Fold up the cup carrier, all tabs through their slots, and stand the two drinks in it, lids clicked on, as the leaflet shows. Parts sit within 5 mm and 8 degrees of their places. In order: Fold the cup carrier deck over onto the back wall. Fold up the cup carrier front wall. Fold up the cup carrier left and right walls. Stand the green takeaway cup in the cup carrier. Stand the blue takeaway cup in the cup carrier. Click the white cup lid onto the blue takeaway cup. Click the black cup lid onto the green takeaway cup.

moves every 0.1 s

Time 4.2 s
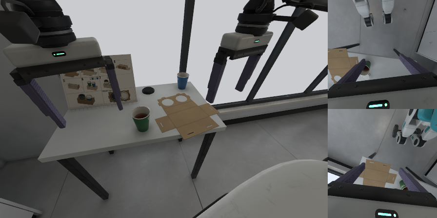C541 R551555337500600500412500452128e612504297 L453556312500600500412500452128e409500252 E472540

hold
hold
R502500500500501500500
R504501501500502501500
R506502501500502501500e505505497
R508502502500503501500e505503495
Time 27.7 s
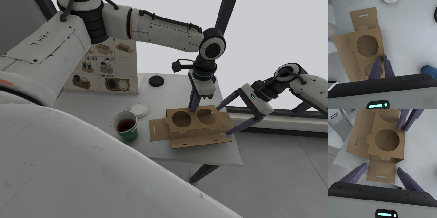C552 R566616327453588494488500599116e602547257 L531603334500600501488499599012e457522336 E530552

R500480498500500501460 L500508499495500499500e498504501
R501474489500500501460 L500508500496500499500
R503474478499500502460
R504481464499500503500
R505490452499500503460
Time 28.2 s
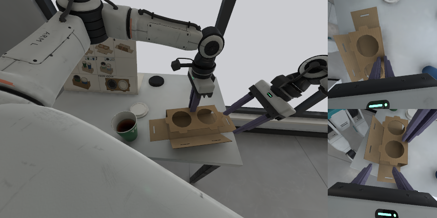C552 R567604314451587495488499599076e612542247 L531603334501600497488503599012e456523336 E530552

R505496446499500503460
R502497447499499504460
R492498453499499504460e517498461
R480498462498500503465
R465499475498500503500
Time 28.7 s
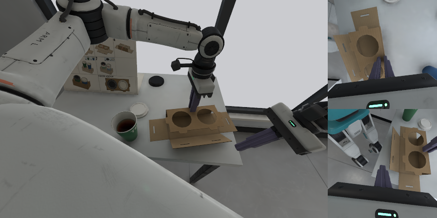C552 R562602289447584494489499599000e624541224 L531603334501600497488503599012e456523337 E530552

R453501487499499503500
R448502493499499503500
R452503497499500503500
R467506505
R482508514
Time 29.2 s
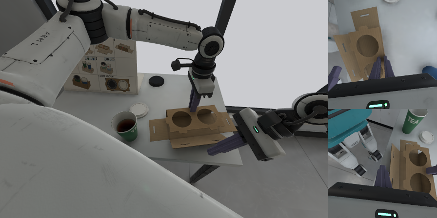C552 R538604288444582493488500599000e621544231 L531603334501600497488503599012e456523336 E530552

R491500520
R496491523
R498488522e493492515
R498492521
R498497518
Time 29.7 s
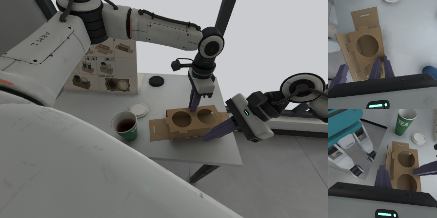C552 R536600298443582493488500599000e616543240 L531603334501600497488503599012e456523336 E530552

R499499516
R500502513
R500503510
R500503506
hold
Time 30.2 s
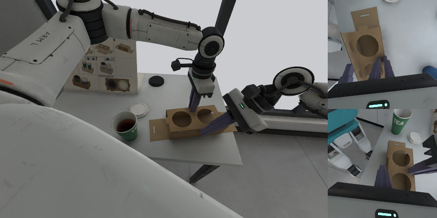C552 R536601304443582493488500599000e613543245 L531603334501600497488503599012e456523336 E530552

hold
hold
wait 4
R500501504
R500502507
R500503509
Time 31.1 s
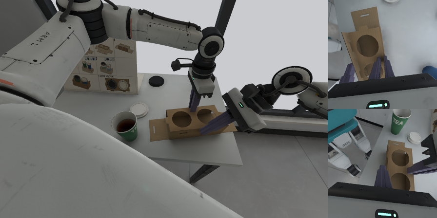C552 R535601305443582493488500599000e613543246 L531603334501600497488503599012e456523336 E530552

R500503508
R500502499500499500500
R501501490
R502501486
R503501487
